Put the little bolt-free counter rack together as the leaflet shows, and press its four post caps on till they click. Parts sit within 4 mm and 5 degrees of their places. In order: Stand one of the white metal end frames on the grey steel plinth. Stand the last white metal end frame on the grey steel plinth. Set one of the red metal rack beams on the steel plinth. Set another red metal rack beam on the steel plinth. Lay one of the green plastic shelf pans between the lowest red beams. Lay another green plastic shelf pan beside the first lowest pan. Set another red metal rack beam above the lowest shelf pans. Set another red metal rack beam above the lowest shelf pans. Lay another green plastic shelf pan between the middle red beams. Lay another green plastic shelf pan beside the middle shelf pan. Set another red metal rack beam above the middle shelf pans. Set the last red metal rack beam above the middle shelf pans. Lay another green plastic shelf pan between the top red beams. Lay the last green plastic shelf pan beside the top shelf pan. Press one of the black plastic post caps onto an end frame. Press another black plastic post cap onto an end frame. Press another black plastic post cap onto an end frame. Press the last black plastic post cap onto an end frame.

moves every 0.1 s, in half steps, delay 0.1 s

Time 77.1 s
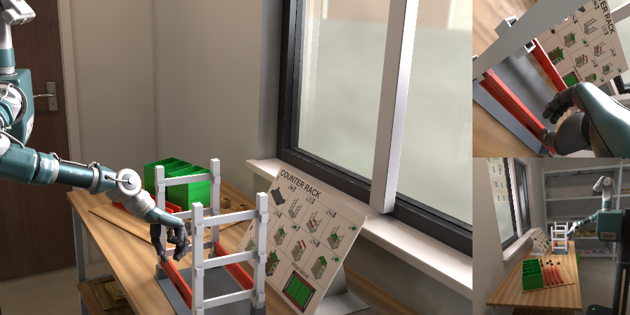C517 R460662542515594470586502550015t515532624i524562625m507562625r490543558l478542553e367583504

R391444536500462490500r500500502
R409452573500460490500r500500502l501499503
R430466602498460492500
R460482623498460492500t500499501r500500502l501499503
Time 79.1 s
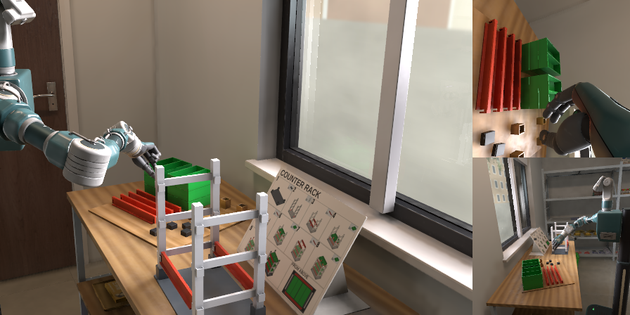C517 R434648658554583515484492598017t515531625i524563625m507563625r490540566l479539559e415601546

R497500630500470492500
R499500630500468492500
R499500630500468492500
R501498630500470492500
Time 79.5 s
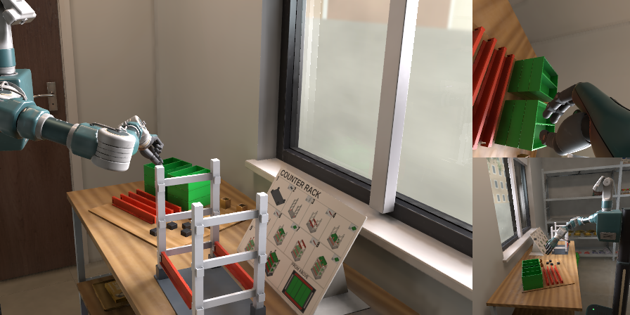C517 R434648686554580527463495593017t515531625i524563625m507563625r490540566l479539559e424599570

R499500630500470492500
R499504630500468492500
R502510626500468492500
R504522616502472492500e470532611
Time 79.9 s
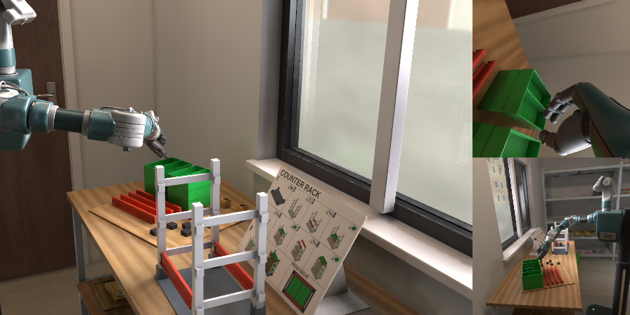C517 R434649713551577538443498582017t515531625i524563625m507563625r490540566l479539559e426592597

R503536598502474494500e459574597
R498546562500480496500e460576565
R499540528500488496500e473554537
R500524506e486530512
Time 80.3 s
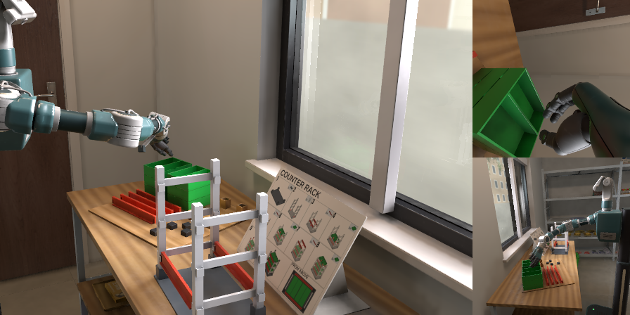C517 R434656735546575548428501569017t515531625i524563625m507563625r490540566l479539559e418603618

Re494514502
R498500498
hold
hold
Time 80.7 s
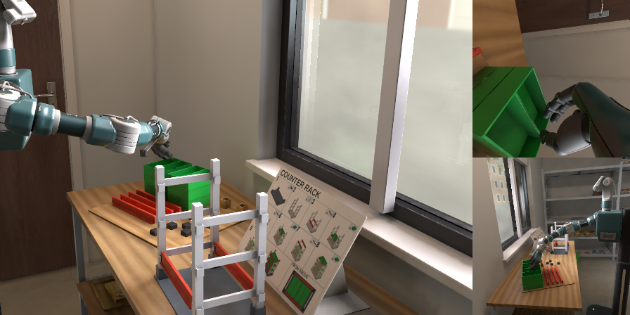C517 R435658735546574548427501569017t515531625i524563625m507563625r490540566l479539559e417605618

hold
R498500498
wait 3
R496512498500498500500
R494526496
R494536496
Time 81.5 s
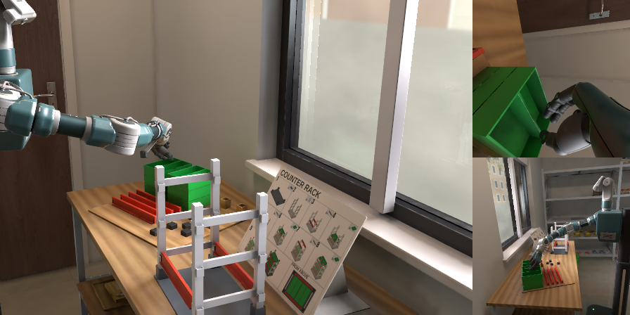C517 R435660735546574549427501568017t515531625i524563625m507563625r490540566l479539559e417605618

R496538498502500500500e490524504
R496536498
R498528498
R496514500
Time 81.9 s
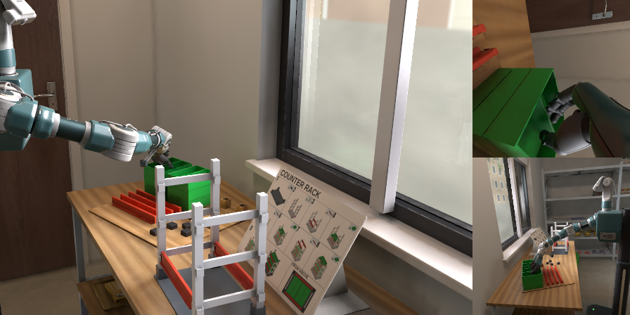C517 R434668735546574549427500568017t515531625i524563625m507563625r490540566l479539559e415610618

R498506500
hold
R498498498t500504500i500497500m500497500
Rt500507500i500495500m500495500
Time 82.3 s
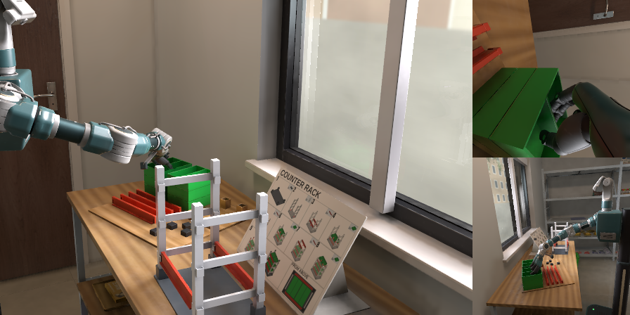C517 R434669735546574549427500568017t515531625i524563625m507563625r490540566l479539559e414612619

Ri500495500m500495500
Rt500506500i500494500m500495500
Rt500506500i500494500m500495500
Rt500506500i500494500m500494500
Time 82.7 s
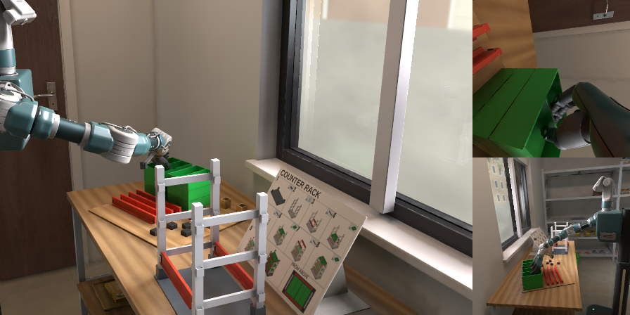C517 R434669735546574549427500568003t515538625i524556626m507557626r490540566l479539559e414612619

R498496500t500503499i499498499m500499499
R498482500t501509497i499496498m499497498r500500499l500500499
R498466500t501516494i498494497m499495497r500500497l500500497
R498456500t502518493i498492497m499492496l501500497
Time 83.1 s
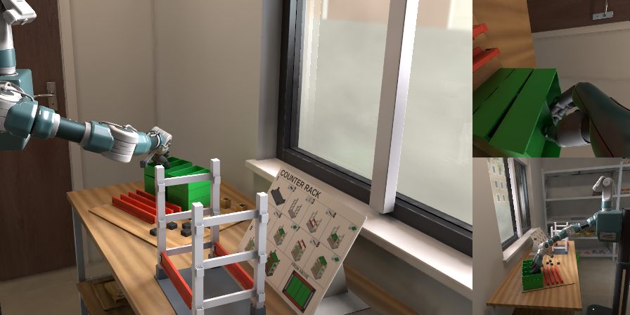C517 R434666735546574549427500568000t515540625i524555626m506555626r490540565l479539558e415610618

R496458498r500500497
R498472498i498491497m499491496r500500497l501501498
Rl500500498
R498498500r500500497l500500498
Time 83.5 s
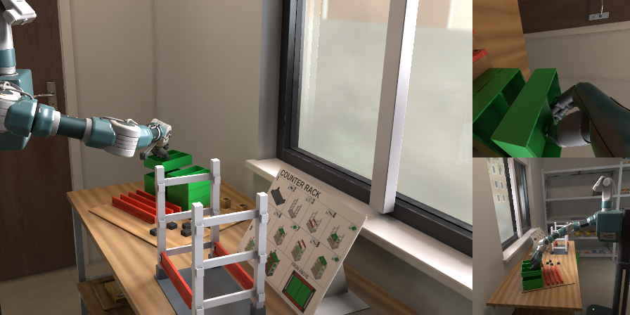C517 R434660734546574549427500568000t515541625i524555626m506555625r490540561l479540556e417607617

Rm500492496r500500497l500500498
hold
Rr500501498l500501498
R496486500
R498464500e508474498
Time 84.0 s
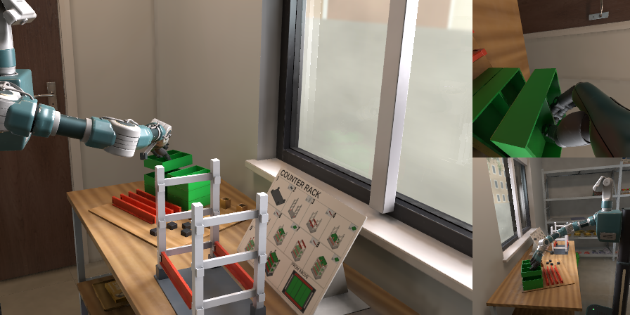C517 R434660735546574549427500568000t515541625i524554626m507555625r491541558l479540552e417606617

R498430498r499501499l500501499e516452495
R498396498500502500500e520436493
R498374498e520424495
R498362500500502500500r500501499l500501499e514420492
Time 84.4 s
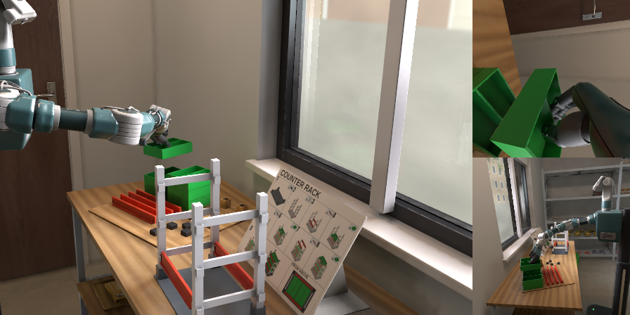C517 R434644734546574549427500569000t515541625i524554626m507555625r490542557l478541551e420598616

R498360500500504500500e510418498
R498360498e506424498
R500364486500502500500e502426488
R509364470500504500500e505430478
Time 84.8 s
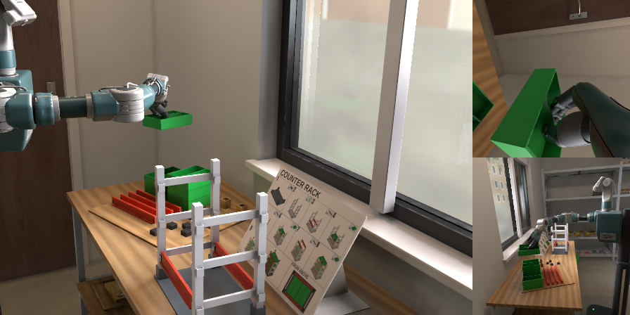C517 R435615734547574548429500570000t515541625i524554626m507555625r490542556l478542551e422581615

R516384445500504500500e510446456
R527398419502506500500e514454430
R536432393500506502500e515472406
R540456379500506502500e514488392
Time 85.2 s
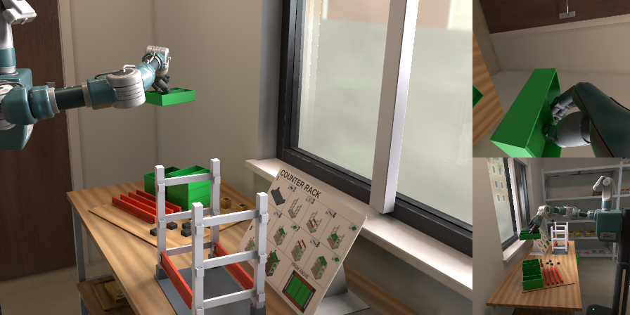C517 R440592721549574546431500573000t515541625i524554626m507555625r490542556l478542551e424567605

R543480371500506500500e510504384
R543494369500506500500e504516386
R543502369500506502500e496522388
R543502371500506502500e488520392
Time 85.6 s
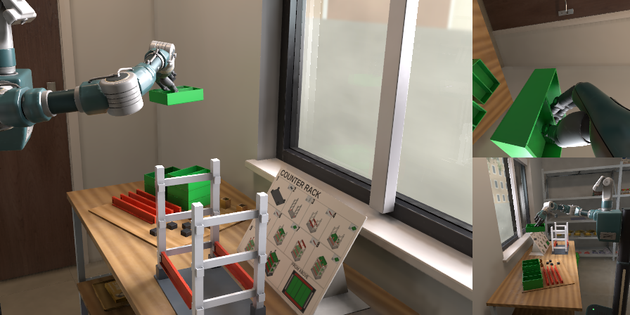C517 R449588694550574544435499576000t515541625i524554626m507555625r490542556l478542551e427567581

R543502371500506500500e482522397
R543502371498506500500e475526401
R545504371498506502500e471526409
R544502373500506502500e465522413
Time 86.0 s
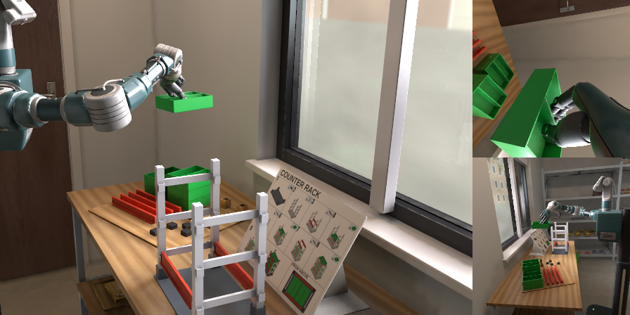C517 R460588664552574542438498579000t515541625i524554626m507555625r490542556l478542551e421572554

R544502373500506502500e463518421
R543500371498506500500
R543498371498506500500
R542500373500506500500
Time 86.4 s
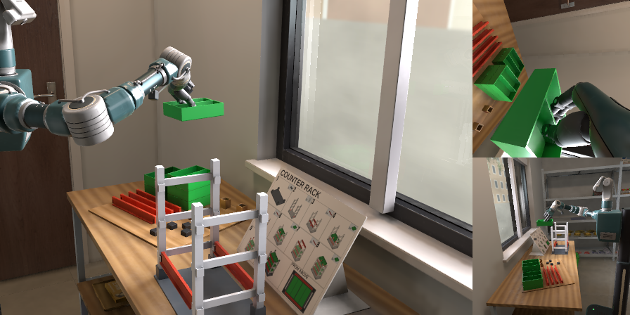C517 R469589640553575540441498581000t515541625i524554626m507555625r490542556l478542551e416575542

R542500373500506500500e464510451
R542500373500506502500e467500459
R543498371498506502500
R543498371498506500500
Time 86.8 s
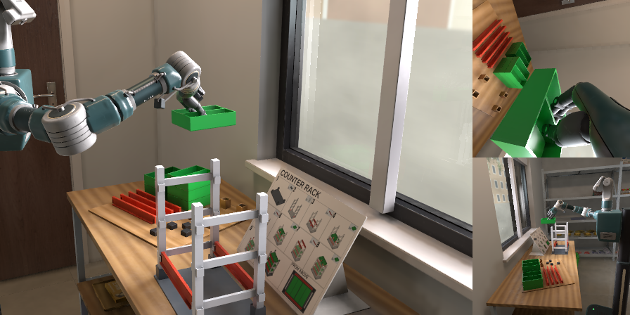C517 R480589609554575538445497584000t515541625i524554626m507555625r490542556l478542551e407577529

R542502373500506500500
R540506373500506500500e490500490
R534522377498508502500e490498490
R526544383498508500500
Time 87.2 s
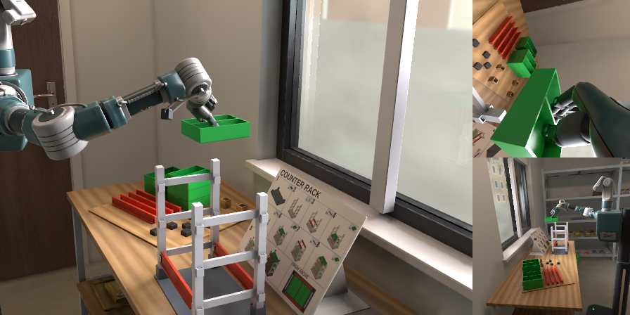C517 R488590586555575536448497585000t515541625i524554626m507555625r490542556l478542551e404578527

R512574398500506500500
R497602420500506500500
R484618447
R473626473498504500500e461534471
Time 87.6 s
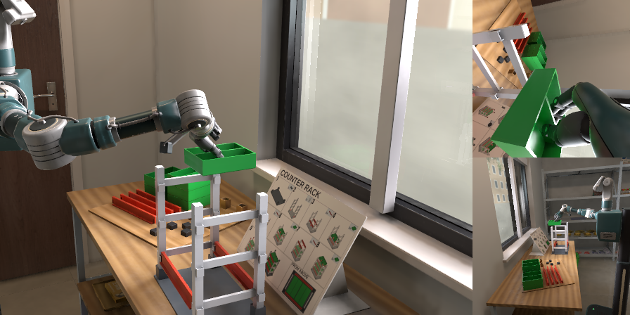C517 R491607566556575534452496588000t515541625i524554626m507555625r490542556l478542551e400583522

R466628489498504500500
R464630493500504500500
R464632493t501516494r500501500
R464632493500502500500
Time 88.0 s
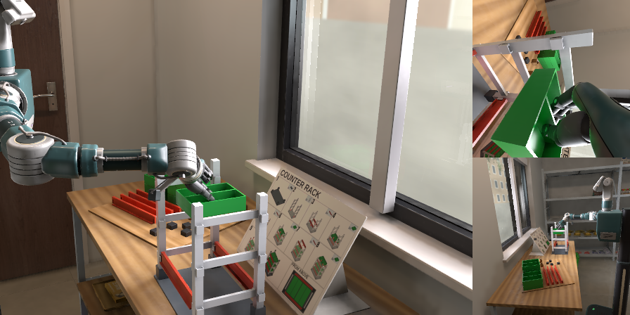C517 R484635562557575533454496589000t515541625i524554626m507555625r490542556l478542551e391590516

R468618497498502502500e486526498
R474594499498502504500
R484568501498502506500
R490552504498500508500
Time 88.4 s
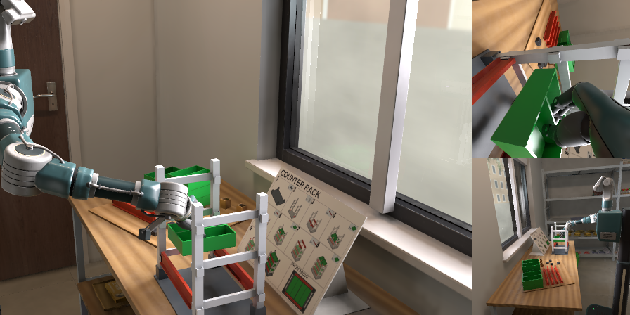C517 R478659561556577531456496589000t515541625i524554626m507555625r490543556l478542551e388597516

R494532504496500506500
R496512502
R496500502
hold
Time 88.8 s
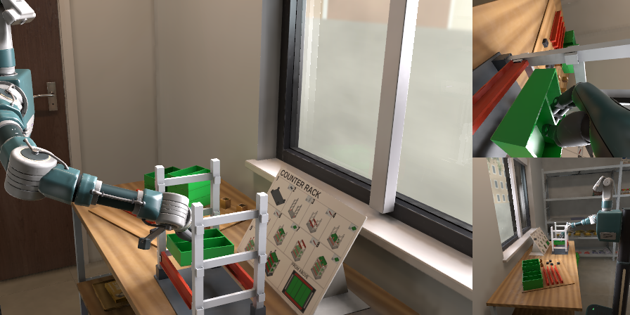C517 R478664561554579530456496590000t515541625i524554626m507555625r490543556l478542551e389599517

hold
hold
hold
R498496504
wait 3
R498506504502500502500
R498514504504500504500
R498520504502500504500
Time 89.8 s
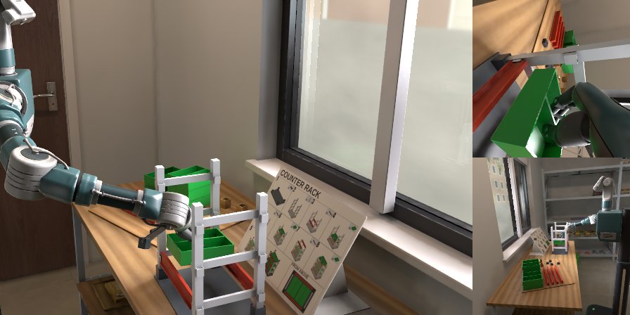C517 R478665562553579531456495589000t515541625i524554626m507555625r490543556l478542551e390600518

R498520502
R500512504
R502504504
R500506502502500494500
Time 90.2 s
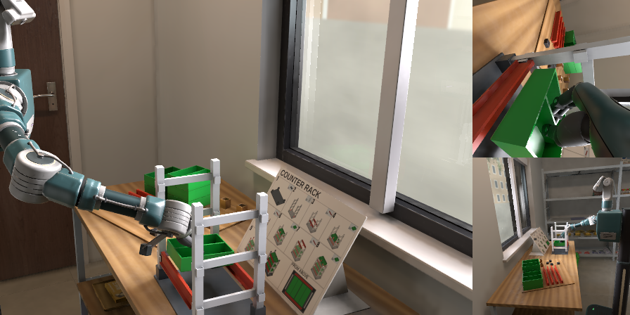C517 R478669562552580531456494589000t515541625i524554626m507555625r490543556l478542551e391601519

R496512500504500490500
R494518500502500490500
R494518500
R494520502502500498500e500524508
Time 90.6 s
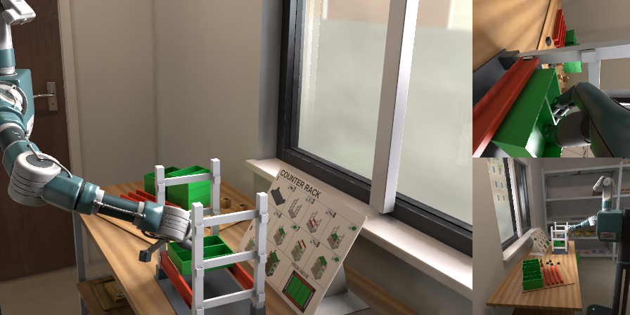C517 R478671562556576533455494589000t515541625i524554626m507555625r490543556l478542551e390603519

R496518500502500498500e500528510
R494514502e500520508
Re502504504
hold
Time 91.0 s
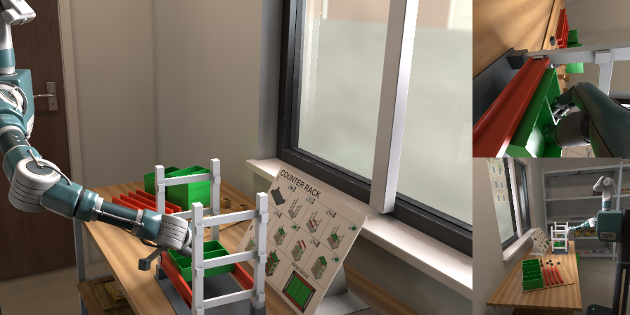C517 R478675562557575534455494589000t515541625i524554626m507555625r490543556l478542551e390607520

hold
R498500500t501512495i498493497m499494497
R498502500t500504499i499498499m500498499
Rt500499500i500501500m500501500
R498500500t500499500i500501500m500501500
R502498492492500496500t500498500i500502500m500502500e498506500
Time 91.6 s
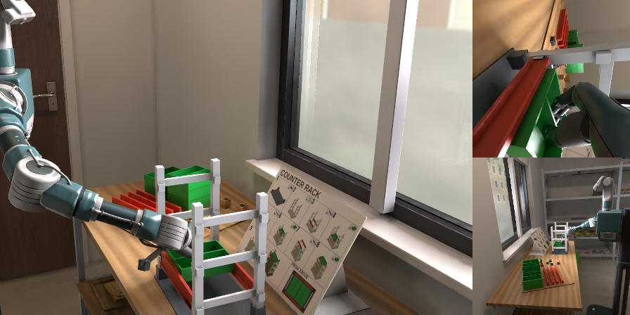C517 R478675562557575534455494589002t514539625i524555626m507556626r490543556l478542551e390607520

R507494482486500494500t500498500i500502500m500502500e496502498
R509490474480500491500t501494500i500505500m500505500r500499501l500499501
R513488468476502489500t501493500i500507500m500507500r500500503
R513488466474502487500m500504500r500498506l501498505
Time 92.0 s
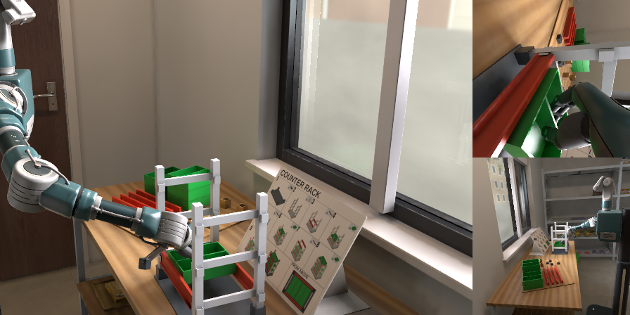C517 R480675558559576527455503589007t514536625i524559626m507559626r490543556l478542551e389606519

R513490464474500487500i500502500r500499504l500499503
R513492464474500489500r500497504l501499506
R515492467474500489500r500498503
R515494467474502487500r500499503l501499504
